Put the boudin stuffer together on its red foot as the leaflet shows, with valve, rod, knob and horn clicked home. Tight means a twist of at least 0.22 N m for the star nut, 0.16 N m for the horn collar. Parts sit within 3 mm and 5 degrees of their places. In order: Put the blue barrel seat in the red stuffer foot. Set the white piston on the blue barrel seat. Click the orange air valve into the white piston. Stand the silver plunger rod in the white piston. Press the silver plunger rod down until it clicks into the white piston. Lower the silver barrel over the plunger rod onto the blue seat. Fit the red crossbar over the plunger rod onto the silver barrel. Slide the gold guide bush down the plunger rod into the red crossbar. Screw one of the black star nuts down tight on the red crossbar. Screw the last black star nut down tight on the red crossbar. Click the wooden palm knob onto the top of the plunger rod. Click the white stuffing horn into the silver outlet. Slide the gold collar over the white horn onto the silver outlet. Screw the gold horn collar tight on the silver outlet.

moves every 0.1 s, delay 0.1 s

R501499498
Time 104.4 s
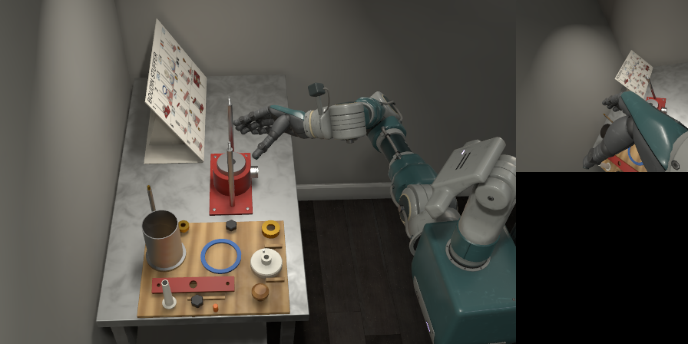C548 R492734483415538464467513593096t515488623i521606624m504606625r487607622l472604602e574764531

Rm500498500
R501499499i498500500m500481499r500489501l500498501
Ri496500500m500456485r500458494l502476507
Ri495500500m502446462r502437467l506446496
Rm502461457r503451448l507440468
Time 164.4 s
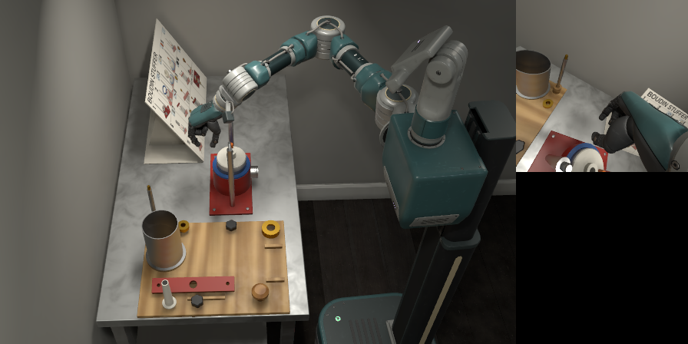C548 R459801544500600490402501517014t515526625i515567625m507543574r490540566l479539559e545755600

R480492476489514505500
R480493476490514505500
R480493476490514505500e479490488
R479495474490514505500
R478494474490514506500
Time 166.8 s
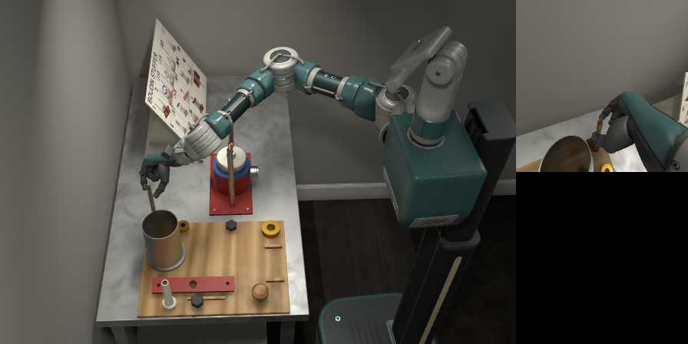C548 R427807510469587461423502564014t515526625i515567625m507543574r490540566l479539559e516761575

R500507501500500501500
R498515502t500503500i500498500
R499518502t500506500i500496500
R500515500i500496500
R501508499t500505500i501495500
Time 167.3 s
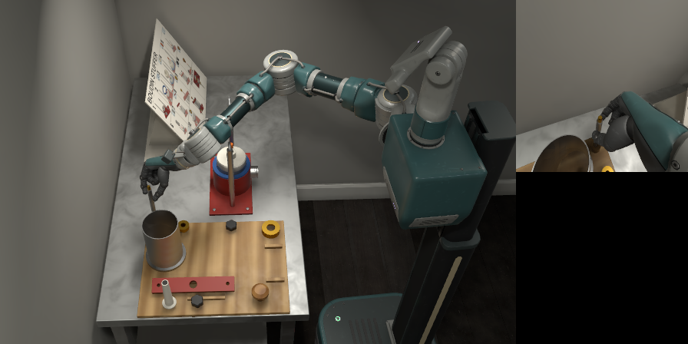C548 R426814511468586461424501564008t515531625i515564625m507543574r490540566l479539559e516764575

Rt500505500i501495500
R501499499t500505500i501495500
Rt500505500i500495500
Rt500501500i500499500
Rt501508497i501492497m500500499r500500499l500500499
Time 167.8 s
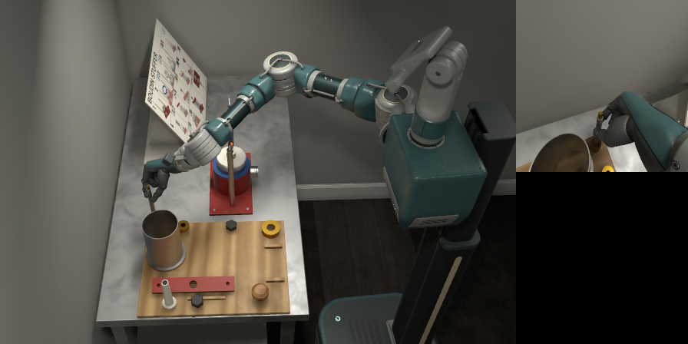C548 R426814511468586461423501564001t515535625i516559626m507544574r490540566l479539559e516765574

Rt501516494i502485494m500500497r500500497l500500497
Rt502520492i503481492
Rm500500497r500500497l501501498
Rm500500497r500500497l501501498
R502497499t502519493m500500497l501501498
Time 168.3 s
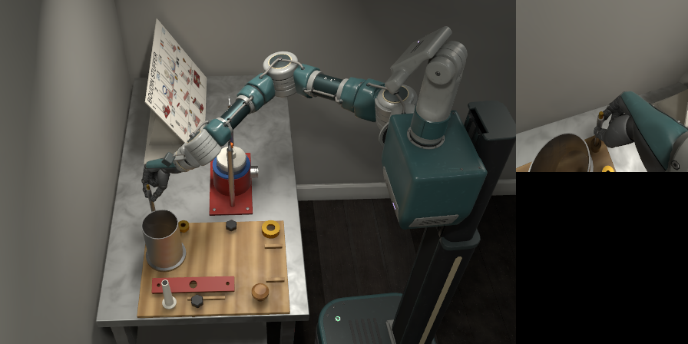C548 R426815511468586461424501564000t515537624i516558625m507544570r490540562l479540556e516765574

R502488499m500500497r500500497l500500498
R501476499
R501465499m500500497r500501497l500500498e499485502
R504460501e501480505
R512458508m500500497r500501498l500501498
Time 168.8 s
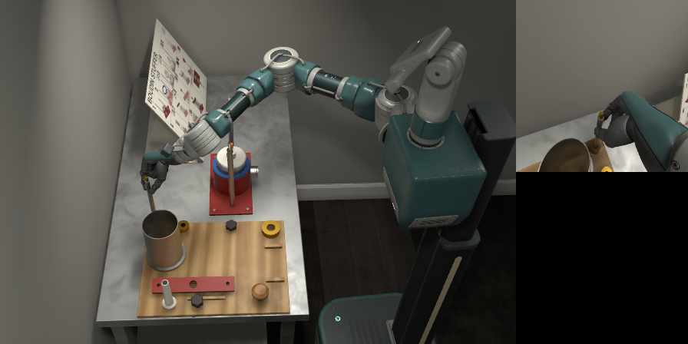C548 R426802511468586461423501564000t514537624i516558625m507544565r490541558l478541553e516759576

R521459516
R528462523500499500500
R531465525500498500500t503519493m500501499r500501499
R532468526501498500500
R533470527501497500500e533488527
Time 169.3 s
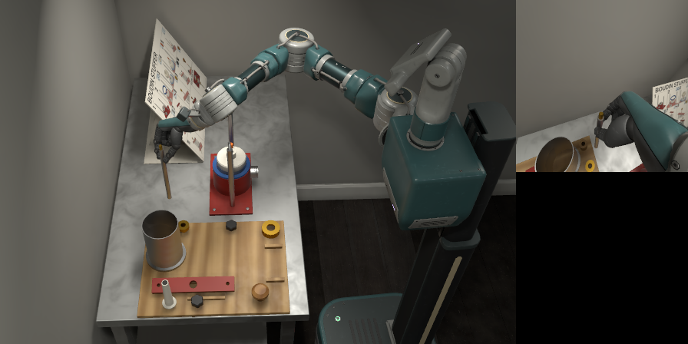C548 R440783523469586461422501563000t514537624i516558625m507545563r490542556l478541551e528752589

R534471528500497500500
R534472529500497500500
R534474530500497500500
R535477531500496500500
R536479532500496500500
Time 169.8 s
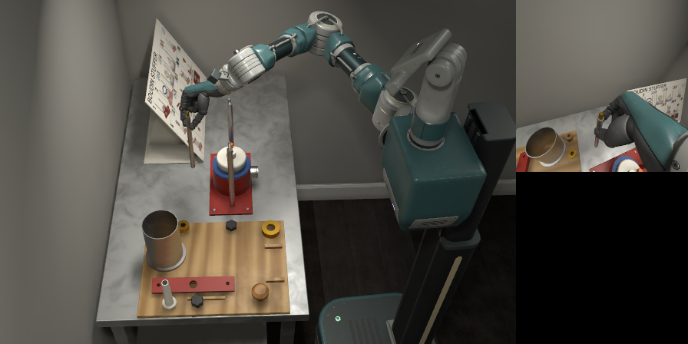C548 R458770539471586459419500558000t514537624i516558625m507545563r490542556l478541551e548749601

R537483533500497499500
R537489534500497499500e552502515
R537496533500497500500
R532508528
R524519520t504519493r500501499
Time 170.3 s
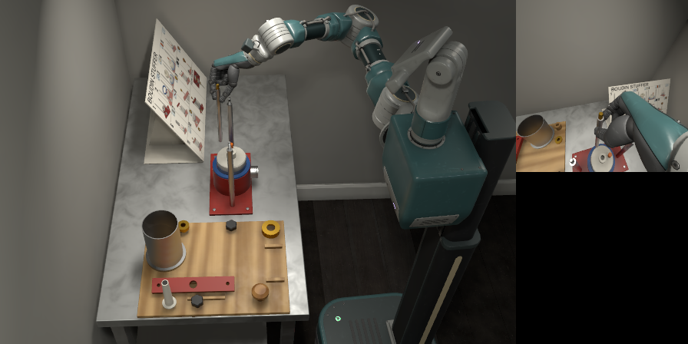C548 R476766556473586457416500554000t514537624i516558625m507545563r490542556l478541551e575752609

R513526510
R505528502
R501524499
R500517498
R501508499
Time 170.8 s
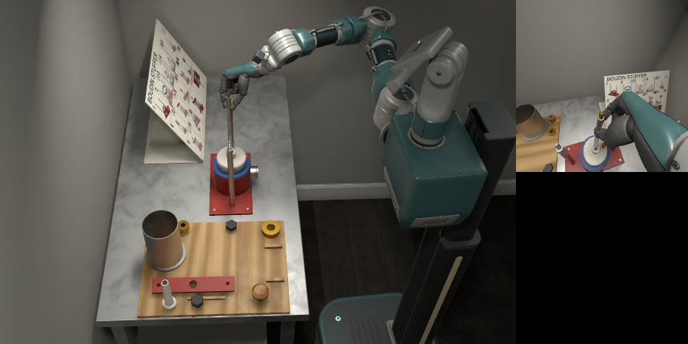C548 R479779559473586457416501554000t515537624i516558625m507545563r490543556l478541551e583753609

R502502499
hold
hold
hold
hold
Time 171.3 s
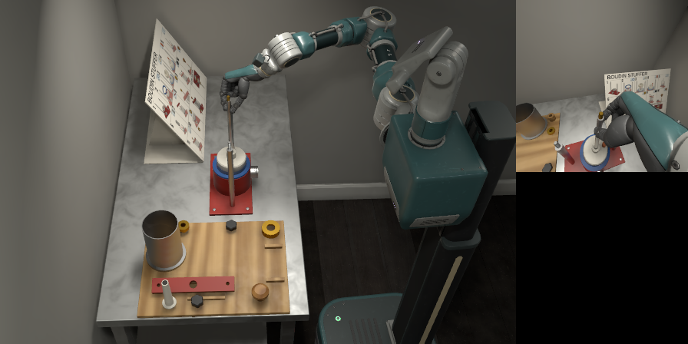C548 R479780559473586457416501554000t515537624i516558625m507545563r490543556l478541551e583753609

R502499498
R502500498
R502502498
R501503499
R501504499
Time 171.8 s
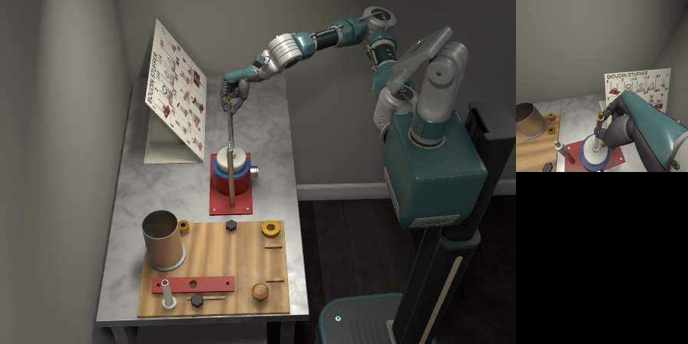C548 R480781559473586457416501554000t515537624i516558625m507545563r490543556l478541551e583753609

R501505499
R501506499
R501507499
R501507499
R501505500500500499500
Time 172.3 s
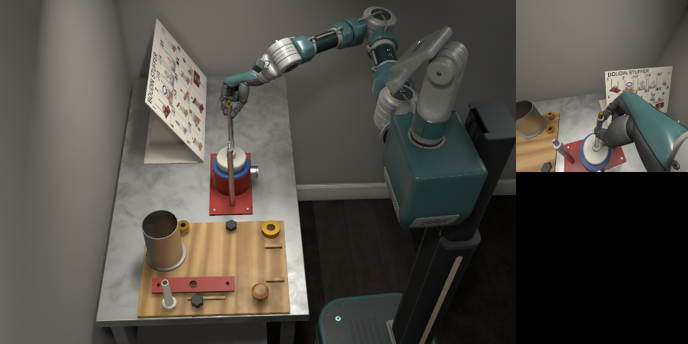C548 R479785559473586457416501554000t515537624i516558625m507545563r490543556l478541551e584753609

R501503500
R501501499
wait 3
Rt503514495i502486495
Rt501505499i501495499
Rt500499500i500501500
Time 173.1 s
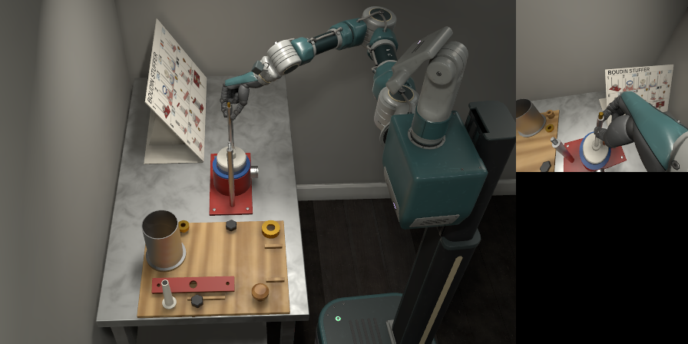C548 R480786559474587457416502554000t515537624i516558625m507545563r490543556l478541551e583753609

R501497499t500499500i500501500
R501488499t500499500i500502500
R501478499t500498500
R501468498t500493500i499505500m500500502r500499501l500499501
R501464498501499501500m500501504r500499502l500499504
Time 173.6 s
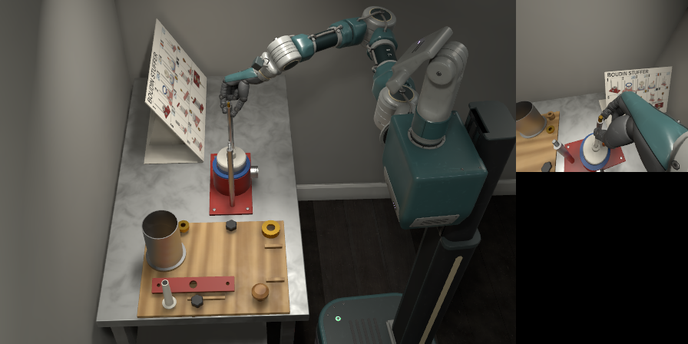C548 R480780559474587457416502554004t514534625i516561626m507545563r490543556l478541551e582752609

R501469498505496501500m500499507r500498506l500499503
R501479498510493502500m499499504r500499504l501499505
R500488498513491502500t501500500m499498505l501499504
R500493497514489502500m500499504r500500502l501499504
R500495498514489502500l500500502
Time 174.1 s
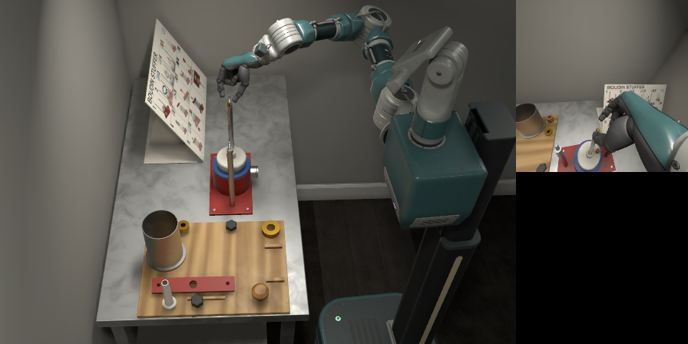C548 R479768559476591468411492544011t515528624i515566626m506543571r490541561l479539557e577752609

R501496498513490503500m500500502r500500502l500500502
R501496497512491502500m500501502r500500502
R501496497510493502500r500500502
R501497498506496501500r500500502
hold
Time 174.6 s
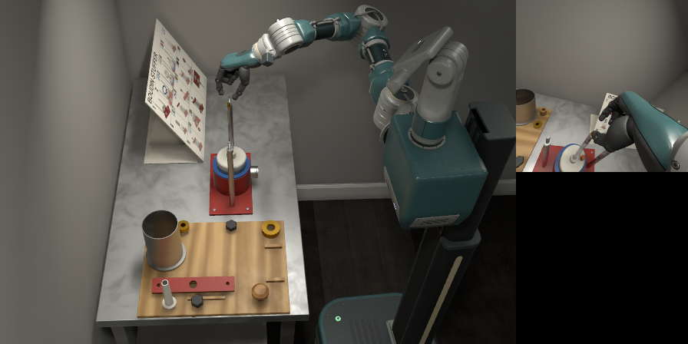C548 R479766559476596484405481527011t515528625i515566626m507544574r490541564l478539560e576751609

hold
hold
R501500499t504502500i500503500m499500501
Rt528514497i499523500m499502517r500499507l501500501
Rt546532485i501549492m497527544r498506532l500500516
Rt544549468i505562479m496579543r494547553l492522540
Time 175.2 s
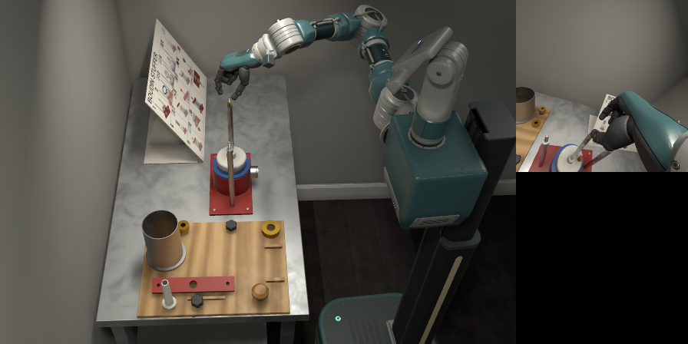C548 R479767559477596484405481526012t534536624i514581626m506544587r491539571l479539561e576751609

Rt518555458i510548476m498598512r491591532l482564535
Rt495544465m501578480r494589500l478579506
Rt488526478i507509492r500551482l488557484
Rt493509493i502499502m501510491r501514491l498522486
Rt498495504i495478517m500482513r501494504
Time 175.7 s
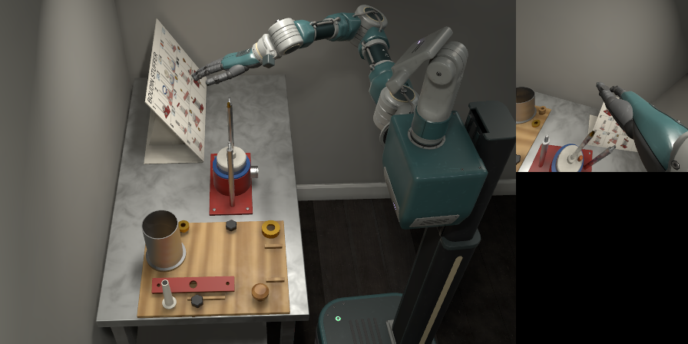C548 R479767559477596484405481526029t560602574i525639601m504652604r482637605l458619589e576751609

Rt495479512i491445527m500427520r503454516l502484511
Rt485466513i493423519m501400486r506414495l510441513
Rt472457503i498435505m502422455r507419457l517423483
Rt471462496m501467455r504455451l514443459
Rt481477495l510481464
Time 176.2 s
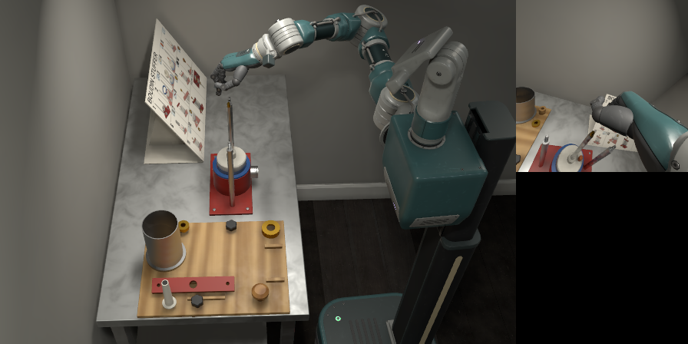C548 R479767559477596484405481526000t537562587i517556627m505546587r489543586l471546587e576751609

Rt490489496m501499494l503498484
Ri500497499m501500498r500500495l501500495
R501504499t498498498
R502512499t499499498m500500499
R502516499r500500499
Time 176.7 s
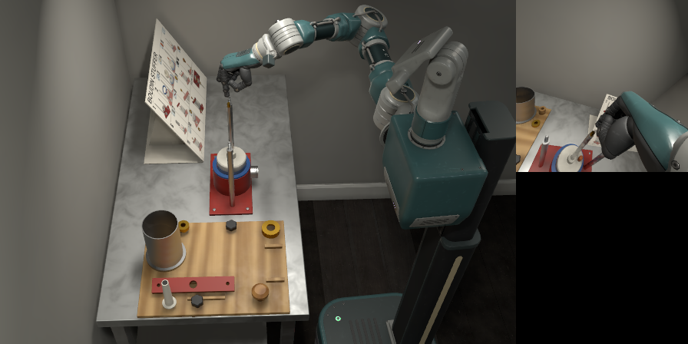C548 R479768559477596484405481526000t522544582i517548625m507544575r490540567l478539560e577752609

R502515499500500501500t499500499
R501513499
R501512499i500499500
R501512498
hold
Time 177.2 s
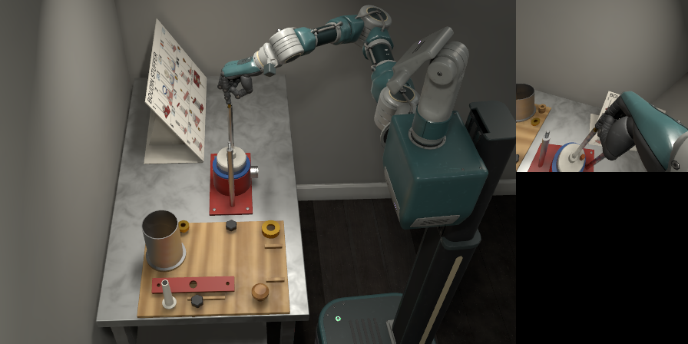C548 R479773559475595484406479526000t521544580i518544623m506544574r490540567l478539560e579752609

R500508499
R499504500
R499499499i499504501
R501493498i499503501
R502487498i499504501
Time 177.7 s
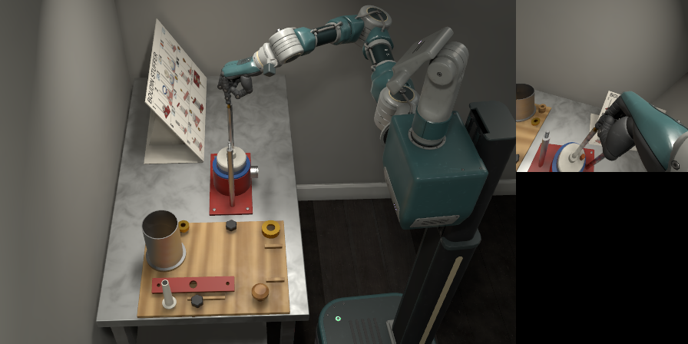C548 R479773559476596484406481526000t521544580i517546624m506544574r490540567l478539560e578752609

R501482498i500503501
R501483498i500501500
R501488498i500501500
R501493499
Ri500502501
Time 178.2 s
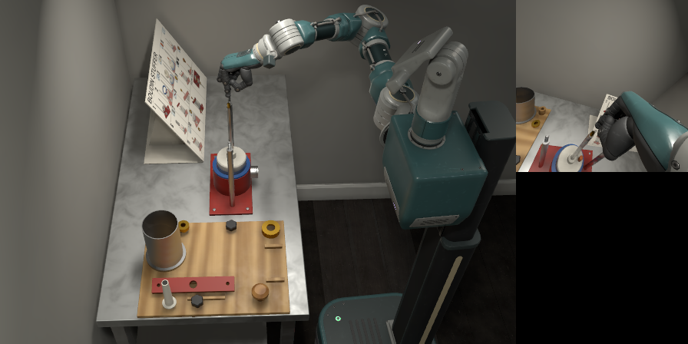C548 R479766559476596484405481526000t521544580i518546624m506544574r490540567l478539560e576751609

Ri500502501
hold
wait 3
R502500498
hold
hold
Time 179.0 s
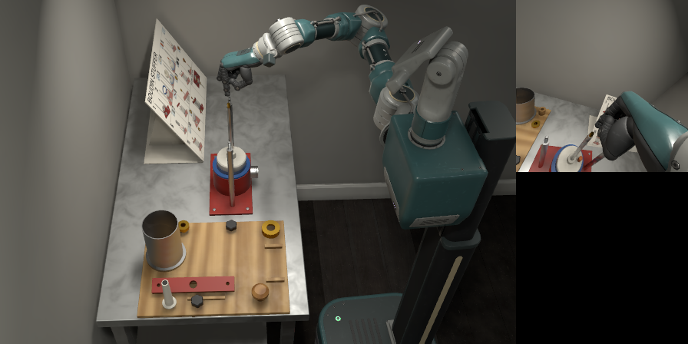C548 R479766559476596484405481526000t521544580i518548625m506544574r490540567l478539560e576751609

hold
Rt500500503i499504502m500500501
Rt497495521i497526504m499503512r500500505l500500501
Rt496474539i499554499m498527535r499508526l500499515
Rt496443534i503569486m498565537r497546547l496521541
Rt496429505i502554480m499578518r497575536l491562538
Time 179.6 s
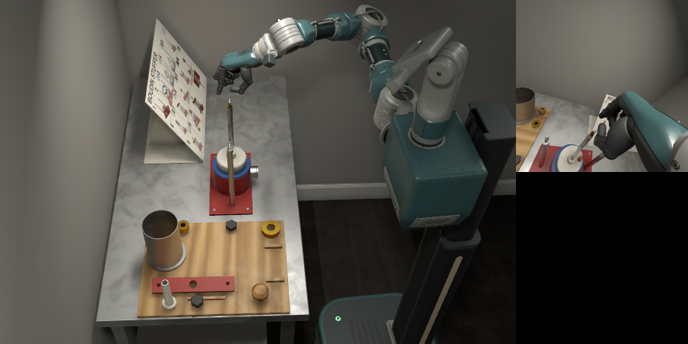C548 R479766559476596484405481526053t517518620i516599626m504572611r488551598l477539581e576751609

Rt497447488i504530482m500554499r499573511l489583507
Rt498473485i503512490m500526492r501546490l494559485
Rt500489491m500509496r501521490l501525484
Rt501497496l503508492
R498496495t501507506i500493506m500495505r500494506l504495505
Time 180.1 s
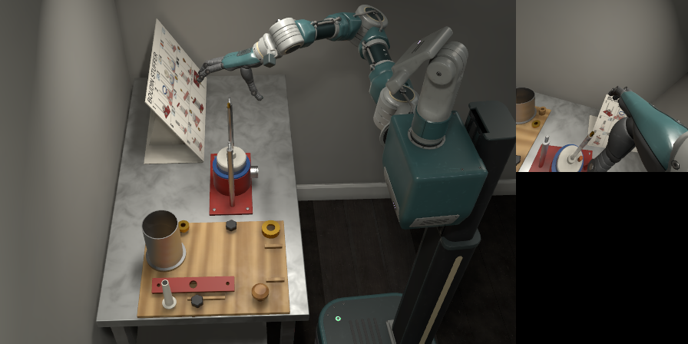C548 R479766559476596484405481526096t515464607i521629607m504629609r488630605l469622587e576751609

R494490488t500512510i500488510m500488510r500489509l502491509
R486489477i500488509m500488509r500488509l501490509
R479494466t500509505i500489508m500489508r500492505l500496504
R474503459499500500500i500495504m500495504r500495503l500496503
R473511456497502500500t500504502i500496502m500496502r500496503e456494485
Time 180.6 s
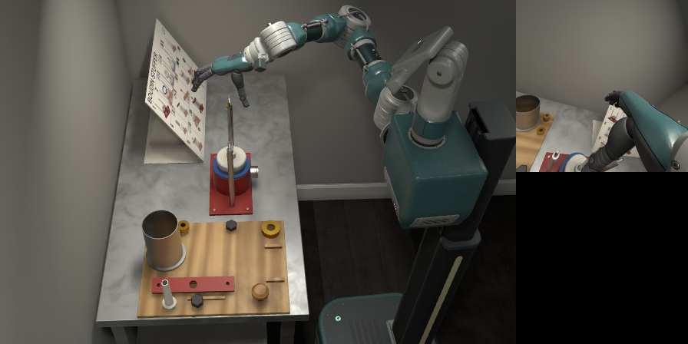C548 R471763546476596483405481526096t515478617i521614620m504614621r488615616l471612597e558750605

R474517457495503500500t500504502i500498501m500498501e460494484
R476519459494505500500t500507503i500492503m500495501
R477523461492506500500t500494496i500499500m500499500
R476526462491506500500t500499500m500501500
R476528463490506500500t500514504i500494502m500496501
